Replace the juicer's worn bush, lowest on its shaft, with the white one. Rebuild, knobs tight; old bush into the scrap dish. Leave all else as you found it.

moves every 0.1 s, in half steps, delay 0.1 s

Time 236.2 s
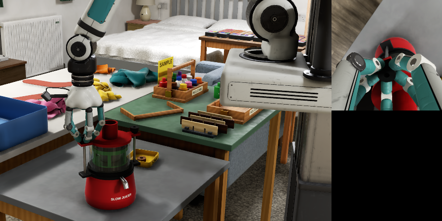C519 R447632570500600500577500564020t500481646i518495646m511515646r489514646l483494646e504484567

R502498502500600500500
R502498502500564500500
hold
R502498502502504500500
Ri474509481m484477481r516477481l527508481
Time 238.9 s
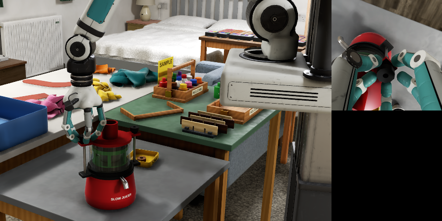C519 R446632570500600500450500586034t500475647i524492647m515520646r485520646l476493646e504484567

R502496502500394500500
R502496502500394500500
R502498502500394500500
R502498502500394500500
R502498502500394500500
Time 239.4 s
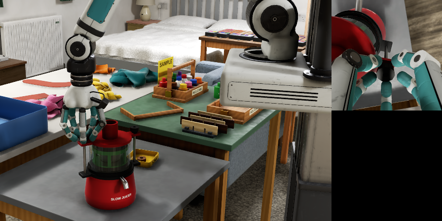C519 R446631570500600500400500507034t500475647i524492647m515520646r485520646l476493646e504484566

R504498502498394500500
R504498502500394500500
R502498502500394500500
R502498500500394500500
R502498502500396500500
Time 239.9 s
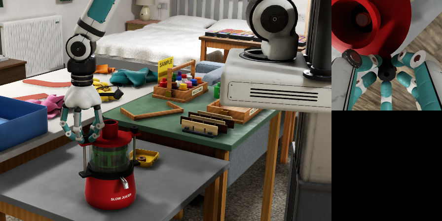C519 R446631570500600500438500422034t500475647i524492647m515520646r485520646l476493646e504484567

R502498502500394500500
R502498502500394500500
R502498502500394500500
R502498502500394500500
R504498502500394500500
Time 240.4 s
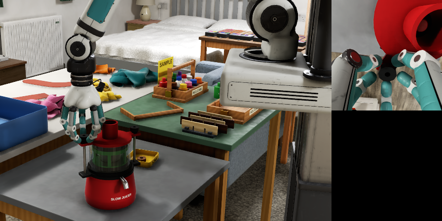C519 R446631570500600500529500404034t500475647i524492647m515520646r485520646l476493646e504484567

R504498502500394500500
R504498502500394500500
R504498502498402500500
R504498502498438500500
R502498504500476502500
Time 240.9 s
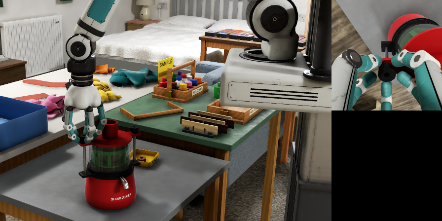C519 R447631570500600500595500468034t500475647i524492647m515520646r485520646l476493646e504484567

R502498502
R502498502500500500500
hold
R502498502
Rt500502500i498501500m499500500r501499500l501500500
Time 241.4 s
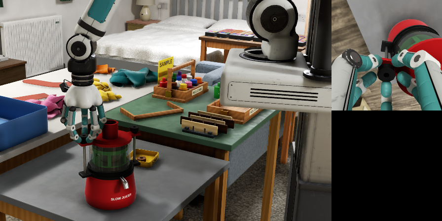C519 R447631570500600500598500479034t500475647i524492647m515520646r485520646l476493646e504484567

R502498500500502500500t500505500i495502500m498497500r503497500l504501500
Rt500505500r503497500
R502498502500502500500t500505500i495501500m498497500r503496500l504501500
Rt500501500i495501500m497497500r503496500l504501500
R504498502500504500500i499500499m497497500r501500500l502501500
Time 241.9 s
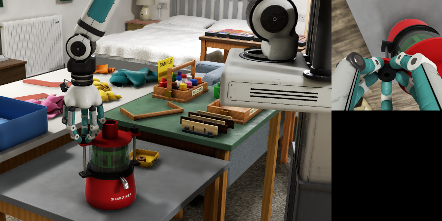C519 R447631570500600500597500477026t500480647i520494647m513517646r487517647l480494647e504484567

R504498502500506500500t500503499i497501498m499499499r502498498l502501499
R502500502500514500500t500507497i492503496m497495497r505494496l507502496
R502500502500528500500t500510495i487505493m494492494r507490493l512504493
R504498502500560500500t500511495i486505493m492490494r508488493l513504493
R504498502500590502500t500510495l512503494
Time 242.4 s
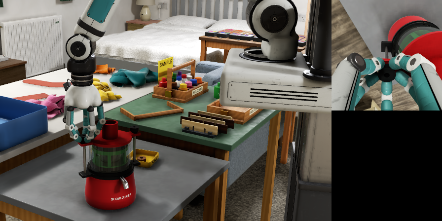C519 R447631570500600500592500462024t500481647i518494647m512516646r488516646l481494646e504484567

R504498502500604502500m493491494
R504498502498606500500
R502498502498606500500
R502498500500606500500
R502498500500606500500
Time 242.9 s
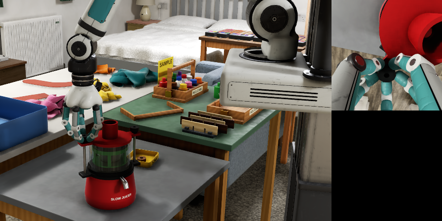C519 R447631570500600500523500403023t500481647i518494646m512516646r488516646l481494646e504484567

R502498502500606500500
R502498502500606500500
R502498502500606500500
R502498502500606500500
R502498502500606500500
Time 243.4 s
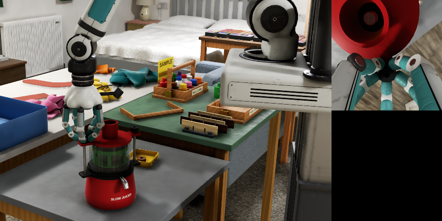C519 R447631570500600500433500426023t500481646i518494647m512516646r488516646l481494646e504484567

R502498502500606500500
R502498502500606500500
R502498502500606502500
R502498502500606502500
R502498502498606500500
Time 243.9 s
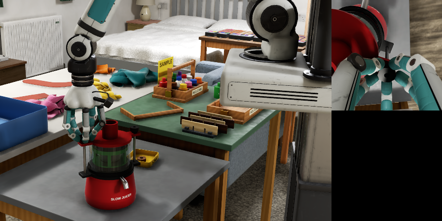C519 R447631570500600501401500514023t500481647i518494647m512516646r488516646l481494646e504484566

R502498504498606500500
R502498504500606500500
R502498502500606500500
R502498502500606500500
R502498504500608500500
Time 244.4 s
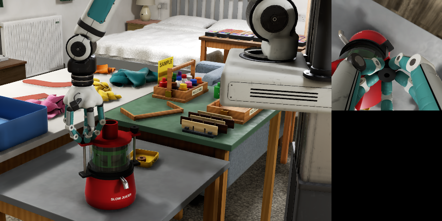C519 R447631570500600500455500589023t500481647i518494647m512516646r488516646l481494646e504484567

R502498504500606500500
R504498502500606500500
R504498502500606500500
R504498502500606500500
R504498502502606500500
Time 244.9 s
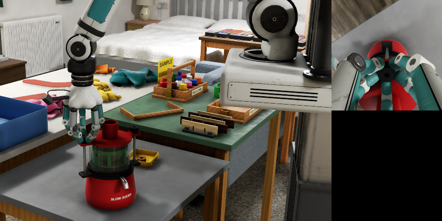C519 R447632570500600499549500587023t500481647i518494647m512516646r488516646l481494646e504484567

R504498502502606500500
R504498502500606500500
R504498502500600500500
R504498502500564500500i487506493m492492495r507489494
hold
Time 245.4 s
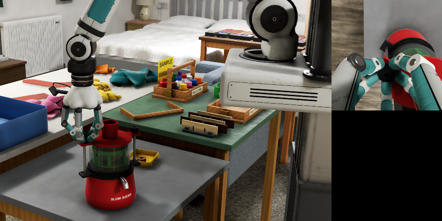C519 R447632570500600500599500514023t500481647i518494647m512516646r488516646l481494646e504484567

hold
hold
Rt500505498i493502497m497495497r504495497l506503497
Rt500499500i500499500m501500500r501500500l500501500
R504498502500496500500r500501500l499500500
Ri501500500m501500500
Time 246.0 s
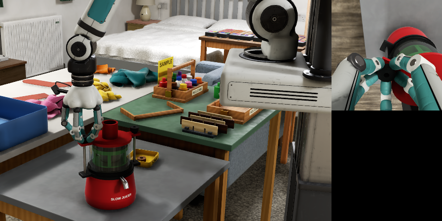C519 R447631570500600500600500510024t500480647i519495647m511517646r487516647l481493646e504484567

R502498502t500500499m501501500r500501500l499500500
R500498500500496500500t500499500i501500500r499501500
R500498500500486500500t500496500i504499500m502503500r498503500l496499500
R500498500500472500500l497499500
R500498500500440500500m501501500l498500500
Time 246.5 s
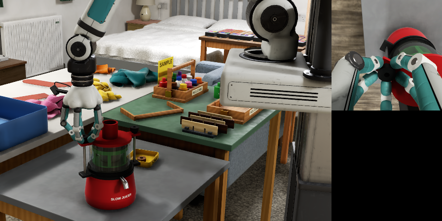C519 R447631570500600500599500515029t500477647i521494647m513518646r486518647l478492647e504484566

R502498500498410500500i502499500m501501501
R502498502498396500500r500501500
R502498502500396500500i500499499
R502498502500394500500
R502498502500394500500
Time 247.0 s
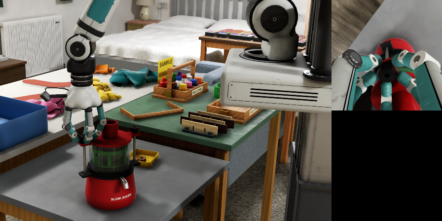C519 R446631570500600500561500579034t500475647i524493647m514520647r485520647l476492647e504484566

R502498502500394500500
R502498502500394500500
R502498502498394500500
R502498502498394500500
R502498502500394500500
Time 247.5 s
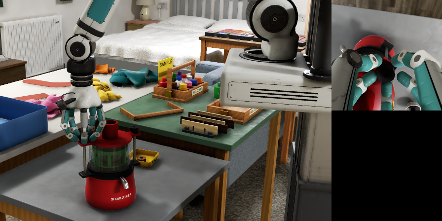C519 R446631570500600500469500595034t500475647i524492646m514520647r485520647l476492647e504484566

R502498502500394500500
R502498500500394500500
R502498502500394500500
R504498502500394500500
R502498502500394500500
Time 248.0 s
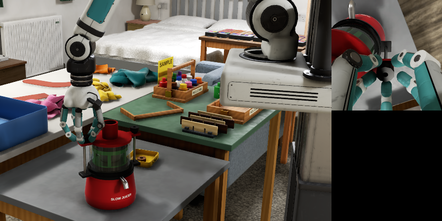C519 R446631570500600500404500527034t500475647i524492646m514520647r485520647l476492647e504484566

R502498502500394500500
R502498502500394500500
R502498502500394500500
R502498502500394500500
R502498500500394500500
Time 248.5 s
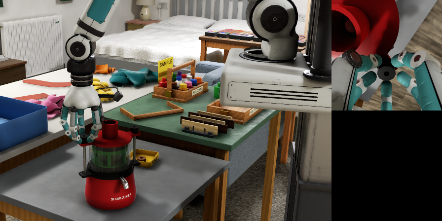C519 R446631570500600500423500436034t500475647i524492646m514520647r485520647l476492647e504484566

R504498500500394500500
R502498502500394500500
R502498502500394500500
R502500502500394500500
R504500502500394500500
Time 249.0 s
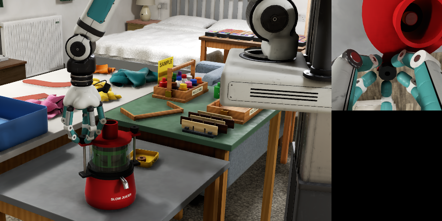C519 R446631570500600500509500400034t500475647i524492646m514520647r485520647l476492647e504484566

R504498502500394500500
R504496502500394500500
R504498504500394500500
R504498504500400500500
R502498502498436500500
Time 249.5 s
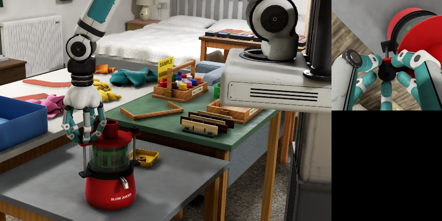C519 R447631570500600500588500452034t500475647i524492646m514520647r485520647l476492647e504484566

R502498502498476500500
hold
hold
Rt500503500i499500501m499498500r502499500l502501500
R502498500500502500500t500506500i496501501m497495500r504496500l505502500
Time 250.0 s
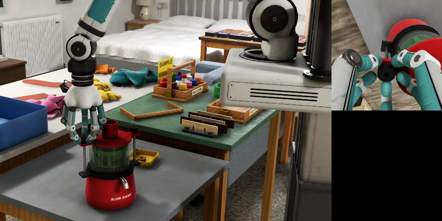C519 R447631570500600500598500478034t500475647i524492646m514520647r485520647l477492647e504484567

Ri495502500
R502498502500502500500t500506500i494502500m496495500r503495500l505502500
R502498502500504500500t500501500i494502500m496495500r503495500l505502500
R502498502500506500500t500503499i498501499m498497499r501498499l503501499
R502500502500514500500t500506497i494502496m496493495r504494496l507502496
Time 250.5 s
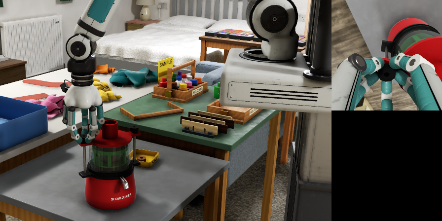C519 R447631570500600500597500476024t500480648i519494648m511516649r488516648l481494648e504484567

R502500502500530500500t500510495i489504493m493490492r507490493l512503493
R502498502500560502500t500511494i487505492m491488491r508488492l514504492
R502498502500588502500
R502498502500604500500m491489493r507489493l513503493
R502496502500606500500
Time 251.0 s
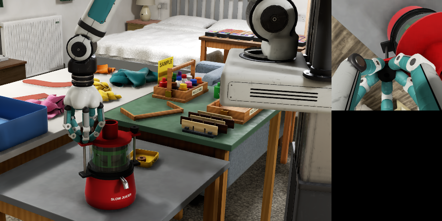C519 R447632570500600500573500431022t500481647i518494646m511515647r489516646l482495647e504484567

R502496502500606500500
R502498502500608500500
R502496502500608500500
R502496502500606500500
R502498502500606500500
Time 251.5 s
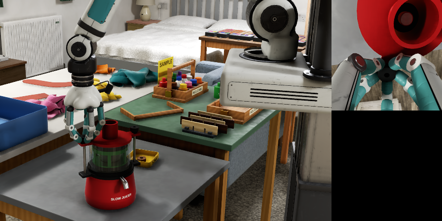C519 R447632570500600500484500401022t500482647i518494646m511515647r489516646l482495646e504484567

R502496502500606500500
R502496502500606500500
R502496502500608500500
R502496502500608500500
R502496502500606500500
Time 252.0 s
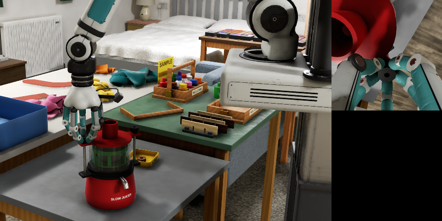C519 R447632570500600500409500458022t500481647i518494646m512515647r489516646l482495646e504484567

R502496502500606502500
R502496502500606502500m490489492l513502493
R502496502500602500500
R502496502498586500500
R502496502498572500500
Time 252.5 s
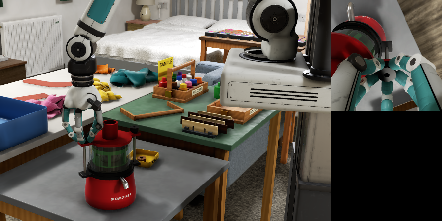C519 R447632570500600500413500549022t500481647i518494646m511515647r489516646l482494646e504484567

R502496502500564500500i489505494
R502496502500562500500
R502496502500562500500
R502496502500564500500
R502496502500564502500
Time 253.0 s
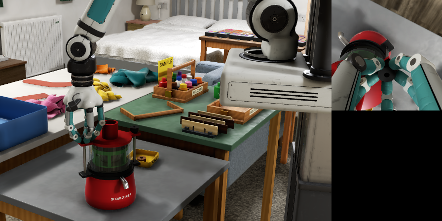C519 R447632570501600500455500589022t500481647i518494646m511515647r489516646l482494646e504484567

R502496502500562502500
R502496502500562500500
R502496502500564500500
R502496502500564500500
R502496502500562500500
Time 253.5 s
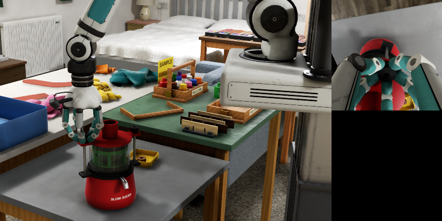C519 R447632570500600500512500599022t500481647i518494646m511515647r489516646l482494646e504484567

R502496502500562500500
R502496502500562500500
R502496502500564500500
R502496502500564500500
R502496502500562502500
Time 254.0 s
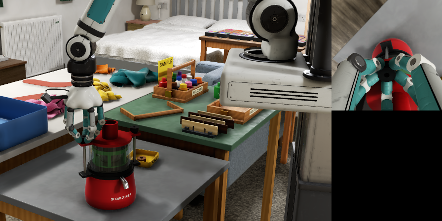C519 R447632570500600500564500577022t500481647i518494646m511515647r489516646l482494646e504484567

R504496502500562502500
R502496502500564500500
R502496502500564500500
R502496502500562500500
R502496502500554500500
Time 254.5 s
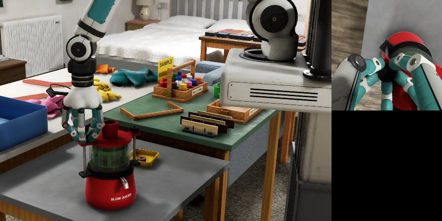C519 R447632570500600500596500529022t500481647i518494646m511515647r489516646l482494646e504484567

R502496502500532500500
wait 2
R502496502500500500500
hold
Rt500506497i492503496m494493496r504492496l509502495
Rt500502499i498501499m498498499r501498499l502500499
R502496502500498500500t500499500i501500500m500501500r500501500l499500500
hold
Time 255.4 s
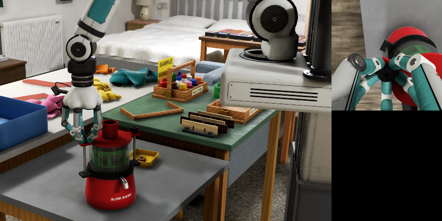C519 R447632570500600500600500510023t500481647i518494647m511516647r488516647l481494647e504484567

R502498502500498500500t500499500i501500500m500500499r500500499
R502498502500498500500m501500499r500500499l500499499
R502498500500494500500t500497500i503499500m502503500r498503500l497498500
R500498500500484500500t500495500i504498500m504504500r497504500l495498500
R500498500500466500500m502503500l496499500
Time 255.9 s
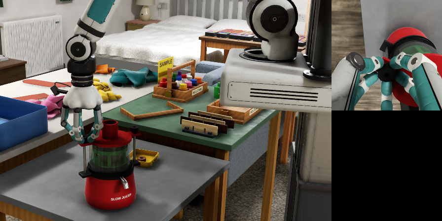C519 R447632570500600500599500512028t500478647i520494647m513518647r487518646l479493647e504484567

R502498500500436500500i502499500r499501500l498500500
R504498502500410500500
R504498502500398500500
R502498502498396500500
R502498502498396500500
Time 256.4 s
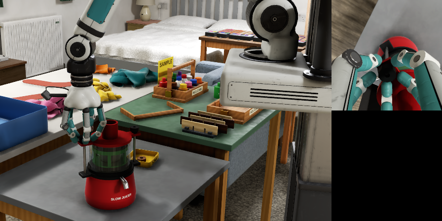C519 R446632570500600501573499568035t500474647i524492647m515521647r485521647l476492647e504484566

R502498502500396500500
R502498502500396500500
R502498502500396500500
R502498502500396500500
R502498502500396500500
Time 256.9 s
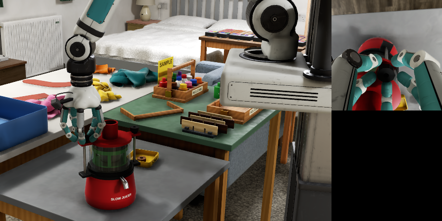C519 R446632570500600500487500599035t500474647i524492647m515521647r485520647l476492647e504485566

R502498502498396500500
R502498502498396500500
R502498502500396500500
R502498500500396500500
R502498500500396500500
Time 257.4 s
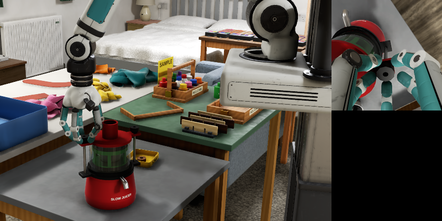C519 R446632570500600500412500547035t500474647i524492647m515521647r485520647l476492647e504484567

R502500502500396500500
R504500502500396500500
R504498502500396500500
R504496502500396500500
R504498502500396500500
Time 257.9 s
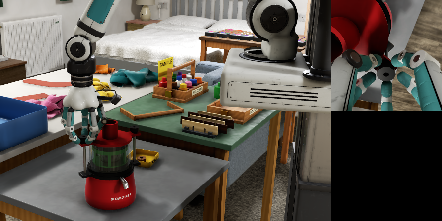C519 R447632570500600500411500455035t500474647i524492647m515521647r485520647l476492647e504485566

R504498502500396500500
R504498504500408500500
R502498504500446500500
hold
hold
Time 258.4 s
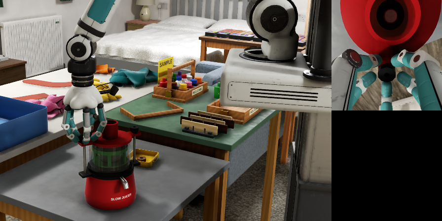C519 R447632570500600500471500404035t500474647i524492647m515521647r485520647l476492647e504484567

Rt500502499i499501500m500499500l501500500
Rt500506499i496502500m498496500r502497500l504501500
R502498500500502500500i495502500m497496500r503496500l505501500
Rt500505500i495502500m497496500r503496500l505502500
R502498502498504500500t500504500i495502500m497496500r503496500l505502500
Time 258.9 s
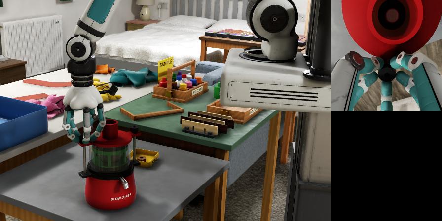C519 R447632570500600500471501404027t500479646i520494647m513517647r487518647l479493647e504484567

R502498502498506502500t500499500i499500500m497495500r503496500l505502500
R502498502500514502500t500502499i496501498m498497498r502497498l503501498
R502500502500524500500t500507497i489503494m494492494r505492495l509502495
R502500502500530500500t500512495i484506491m490488491r508488492l515504491
R502498502500530500500t500512494i483506490m489486490r509486491l517504490
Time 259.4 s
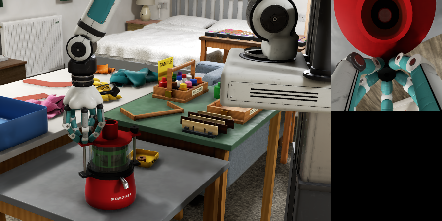C519 R447632570500600500458500409022t500481646i518494647m512515647r489516646l482494647e504484567

R502498502500530500500
R502498502500530500500l516504491
R502498502500530500500
R502498502500530500500
R502496502500528500500
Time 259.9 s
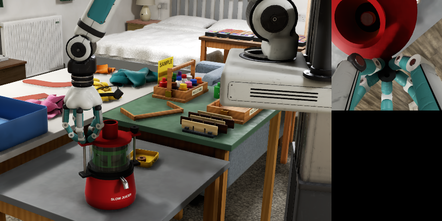C519 R447632570500600500435500424021t500482646i518494646m511515646r489515646l482495646e504484567

R502496502500528500500
R502498502500530502500
R502498502500530502500
R502496502500530500500
R502498502500530500500
